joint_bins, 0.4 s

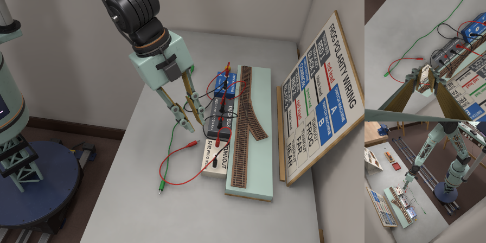R joints -27 37 116 30 4 13, 752 382 975, 35 22 -91, 21 93 30, 24. Torso joints 157. Base. Camera 1155 -53 1595, -49 48 -73, 70 72 0

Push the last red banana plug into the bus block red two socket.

140 132 117 173 162 125 34 128 128 128 128
